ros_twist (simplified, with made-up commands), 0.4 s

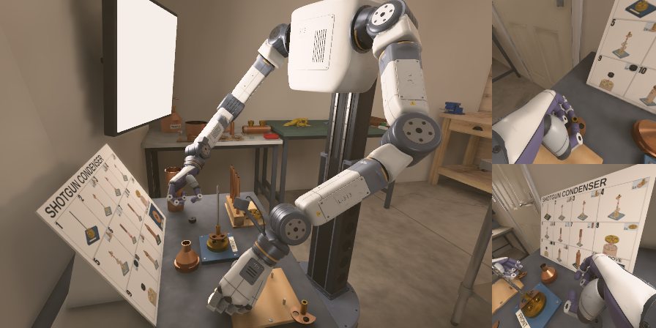R 567 -9 90, -2 77 -64, 100 2 0, 11, tips 17 29 106, 18 65 107, 6 44 74, -10 40 66, -21 39 59. L 615 282 16, 20 -51 -83, -84 -53 12, 1, tips 18 -34 106, 19 -56 108, 7 -44 71, -10 -40 64, -21 -39 57. Base. Camera 815 694 464, -51 -80 -31, -85 53 3

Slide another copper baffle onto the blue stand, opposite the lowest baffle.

right_twist: {linear: {x: 0.000, y: 0.000, z: 0.000}, angular: {x: 0.00, y: 0.00, z: 0.00}}
right_gripper: {position: 0.011}
right_thumb: {thumb_x: 0.000, thumb_y: 0.000, thumb_z: 0.000}
right_index: {index_x: 0.000, index_y: 0.000, index_z: 0.000}
right_middle: {middle_x: 0.000, middle_y: 0.000, middle_z: 0.000}
right_ring: {ring_x: 0.000, ring_y: 0.000, ring_z: 0.000}
right_little: {little_x: 0.000, little_y: 0.000, little_z: 0.000}
left_twist: {linear: {x: 0.000, y: 0.000, z: 0.000}, angular: {x: 0.00, y: 0.00, z: 0.00}}
left_gripper: {position: 0.000}
left_thumb: {thumb_x: 0.000, thumb_y: 0.000, thumb_z: 0.000}
left_index: {index_x: 0.000, index_y: 0.003, index_z: -0.002}
left_middle: {middle_x: 0.000, middle_y: 0.000, middle_z: -0.010}
left_ring: {ring_x: 0.000, ring_y: 0.000, ring_z: -0.010}
left_little: {little_x: 0.000, little_y: -0.003, little_z: -0.006}
cmd_vel: {linear: {x: 0.000, y: 0.000}, angular: {z: 0.000}}
